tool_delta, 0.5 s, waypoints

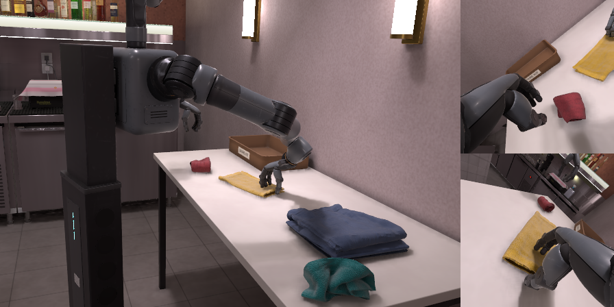R 184 539 1570, -6 99 8, -63 -10 77, 58, tips 16 10 124, 27 83 125, 6 84 125, -16 84 121. L -162 373 1875, -1 100 1, -89 0 -46, 26, tips 17 -26 124, 25 -68 125, 6 -68 125, -14 -68 121. Base. Camera 1367, 1 25 97, 100 -4 0

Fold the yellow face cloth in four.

R500499510500500500501t500500500i500500500m500500500r500500500 L500500500500500500499t500500500i500500500m500500500r500500500 B500500500
